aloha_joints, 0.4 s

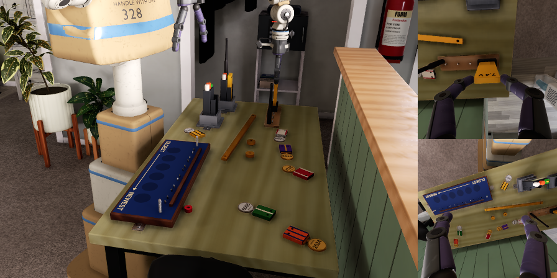R joints 131 10 -105 103 -73 37 94, 341 -108 333, 0 0 -100, 0 100 0, 126, tips 0 -74 146, 0 74 147. L joints 102 38 -120 84 -68 11 64, 436 348 135, 0 0 -100, -30 95 0, 48, tips 0 32 146, 0 -32 146. Torso joints 619. Base. Camera 920 -1023 533, -45 79 -42, 87 50 1
[1.782, 0.658, -2.102, 1.473, -1.187, 0.196, 1.120, 0.38, 0.000, 0.032, 0.146, 0.000, -0.032, 0.146, 2.278, 0.175, -1.831, 1.804, -1.278, 0.639, 1.632, 1.00, 0.000, -0.074, 0.146, 0.000, 0.074, 0.147, 0.619, 0.000, 0.000, 0.000]

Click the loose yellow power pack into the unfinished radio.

[1.800, 0.662, -2.096, 1.484, -1.204, 0.204, 1.124, 0.22, 0.000, 0.013, 0.141, 0.000, -0.005, 0.138, 2.279, 0.176, -1.831, 1.806, -1.278, 0.639, 1.633, 1.00, 0.000, -0.074, 0.146, 0.000, 0.074, 0.147, 0.619, 0.000, 0.000, 0.000]
